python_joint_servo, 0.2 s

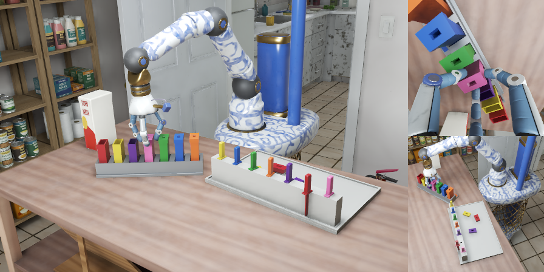R joints -1 32 -12 78 8 73 13, 570 -54 1085, -4 3 -100, 91 -42 -5, 38, tips 0 -28 146, 22 13 146, -24 13 146. Torso joints 580. Base. Camera 1478 846 1611, -74 -55 -38, -59 81 -4
arm.servo_j([-0.019, 0.550, -0.210, 1.366, 0.140, 1.279, 0.230])
arm.gripper.move(0.038)
arm.move_thumb(0.000, -0.028, 0.146)
arm.move_index(0.022, 0.013, 0.146)
arm.move_middle(-0.024, 0.013, 0.146)
torso.move(0.580)
base.move(0.000, 0.000, 0.000)

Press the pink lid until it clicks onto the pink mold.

arm.gripper.move(0.040)
arm.move_thumb(0.000, -0.027, 0.146)
arm.move_index(0.024, 0.014, 0.146)
